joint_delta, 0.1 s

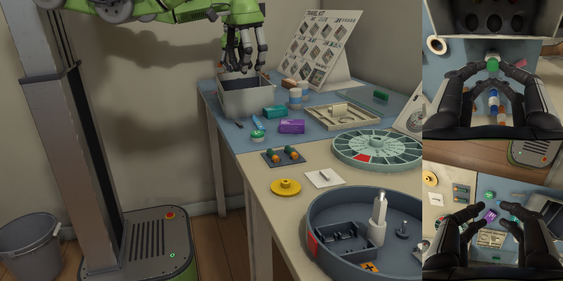R joints 22 -29 91 51 122 146 -4, 434 -339 997, 0 0 -100, -22 97 0, 24, tips 18 -20 147, 18 20 147, -18 20 147, -18 -19 146. L joints -8 -15 75 34 38 -116 42, 505 140 885, 0 0 -100, -100 8 0, 17, tips 18 16 146, 18 -16 146, -18 -5 146, -18 5 146. Torso joints 778. Base. Camera 246 -1069 1147, 10 91 -41, 98 -16 -11

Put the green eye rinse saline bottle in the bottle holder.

R500500500500500500500501t500499500i500500500m500500500r500500500 L497496512499506490509485t500489496i500517493m500517492r500483492 B500500500
